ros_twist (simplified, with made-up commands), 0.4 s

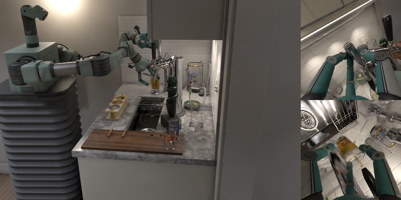R 646 131 187, 56 29 -78, 68 37 63, 66, tips 0 -53 147, 32 14 152, -33 14 153. L 677 137 387, 80 -60 -1, -60 -80 2, 14, tips 0 25 147, 4 -7 147, -8 -7 145. Base. Camera 681 -1472 678, -3 93 -37, 100 3 -2

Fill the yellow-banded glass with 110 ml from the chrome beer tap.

right_twist: {linear: {x: 0.000, y: 0.000, z: 0.000}, angular: {x: 0.00, y: 0.00, z: 0.00}}
right_gripper: {position: 0.052}
right_thumb: {thumb_x: 0.000, thumb_y: 0.000, thumb_z: 0.000}
right_index: {index_x: 0.000, index_y: 0.000, index_z: 0.000}
right_middle: {middle_x: 0.000, middle_y: 0.000, middle_z: 0.000}
left_twist: {linear: {x: 0.027, y: -0.024, z: 0.007}, angular: {x: 0.29, y: 0.32, z: -0.01}}
left_gripper: {position: 0.000}
left_thumb: {thumb_x: 0.000, thumb_y: 0.000, thumb_z: 0.000}
left_index: {index_x: 0.000, index_y: 0.000, index_z: 0.000}
left_middle: {middle_x: 0.000, middle_y: 0.000, middle_z: 0.000}
cmd_vel: {linear: {x: 0.000, y: 0.000}, angular: {z: 0.000}}
